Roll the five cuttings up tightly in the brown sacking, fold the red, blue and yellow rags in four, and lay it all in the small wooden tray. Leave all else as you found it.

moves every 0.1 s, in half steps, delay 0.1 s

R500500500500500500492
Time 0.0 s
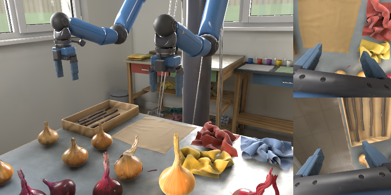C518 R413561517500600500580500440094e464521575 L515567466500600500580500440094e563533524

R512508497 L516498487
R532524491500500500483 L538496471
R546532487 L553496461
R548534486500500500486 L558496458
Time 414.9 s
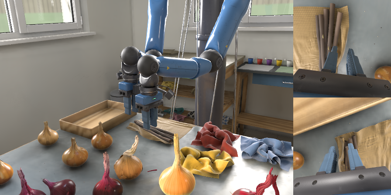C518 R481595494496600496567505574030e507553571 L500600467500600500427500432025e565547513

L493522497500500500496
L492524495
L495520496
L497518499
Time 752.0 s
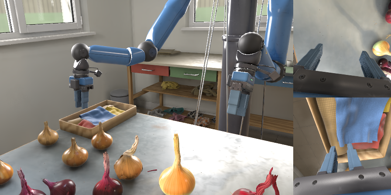C518 R427592505493599490585501447027e500540552 L570579439477593470444462426090e630560511

R524486530498502501516
R530486535498502501500
R529484534497500502509
R527488535497500502500
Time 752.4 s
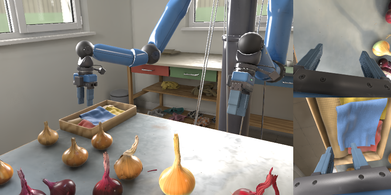C518 R431589510492599489584501446043e504545556 L570579439477593470444462426090e630560511

R526490533498502501508
R525494531498502501500
R525496531497500502506
R525498531497500502500
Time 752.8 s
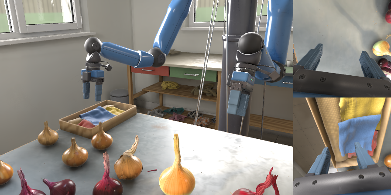C518 R437587517490599487584501445060e511550561 L570579440477593470444462426090e630560511

R527498530497502502506
R527500530497502502500
R524500530497500502505
R523500528497500502500
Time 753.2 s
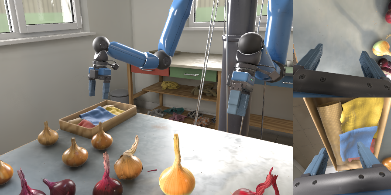C518 R443586524488598484583501445072e518554567 L570579440477593470444462426090e630560511

R525502527495500503506
R526502529495500503500
R524502530497502502506
R523502528497502502500
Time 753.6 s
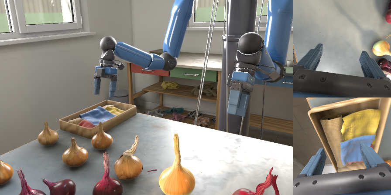C518 R448587531486597480583501445083e526557572 L570579440477593470444462426090e630560511

R525502527495500503505
R523504525495500503500
R521504525
R513502516498500501500
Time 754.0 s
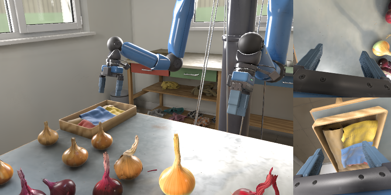C518 R454587537483596477583501444094e534559576 L570579440477593470444462426090e630560511

hold
hold
hold
hold
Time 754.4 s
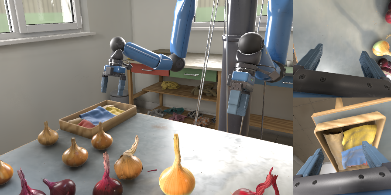C518 R455588539483596476583501444094e536559577 L570579440477593470444462426090e630560511

hold
R500492500e502494499 L501492502e500492500
R500480500e503480501 L500480500e500480500
R500468500e503468501 L500468500e500466500
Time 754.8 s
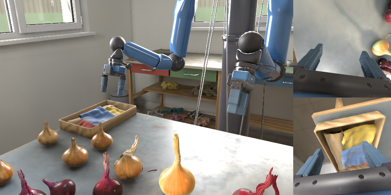C518 R455586539483596477583501444094e536559577 L570577440477593470444462426090e630559511

R500458500e500460500 L500458500e500460500
R500448500e497458499 L501448502e498458497
R500448500e497458499 L500450500e498458497
R501456502e500458500 L500456500e499458498
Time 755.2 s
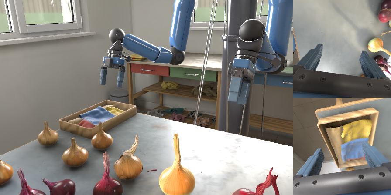C518 R455576539483596476583501444094e536550577 L570567440477593470444462426090e630551511

R500458500e503460501 L500458500e500458500
R500458500e500460500 L500458500e500460500
R500460500e500460500 L500460500e500460500
R500462500e503460501 L500462500e501460502
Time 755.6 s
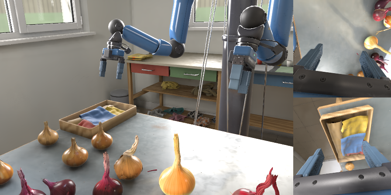C518 R455567539483596477583501444094e535541577 L570558440477593470444462426090e629542510

R500462500e503460501 L500460500e501460502
R500460500e503460501 L500460500e500460500
R501458502e502460499 L500460500e500460500
R500462500e503460501 L500462500e501460502
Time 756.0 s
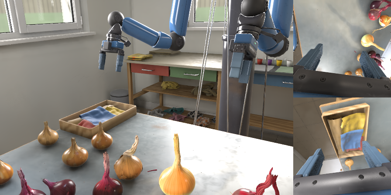C518 R455558539483596477583501444094e536532577 L570549440477593470444462426090e629533510

R500472500e506460501 L500470500e503460505
R500484500e506474501 L501484502e503474505
L501496502
hold
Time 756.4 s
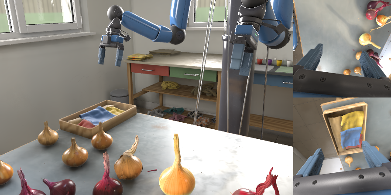C518 R455553539483596477583501444094e536524577 L570544440477593470444463426090e630525511

R500498500
hold
hold
hold
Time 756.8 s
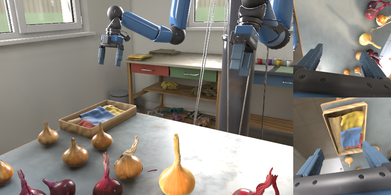C518 R455553539483596477583501444094e536524577 L570544440477593470444462426090e630525511

hold
hold
hold
hold
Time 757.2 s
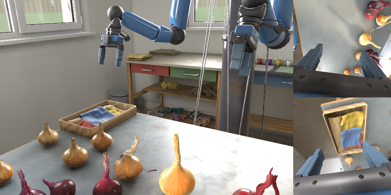C518 R455553539483596477583501444094e536524577 L570544440477593470444462426090e630525511

hold
hold
hold
hold
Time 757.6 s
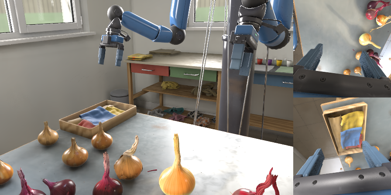C518 R455553539483596477583501444094e536524577 L570544440477593470444462426090e630525511

done
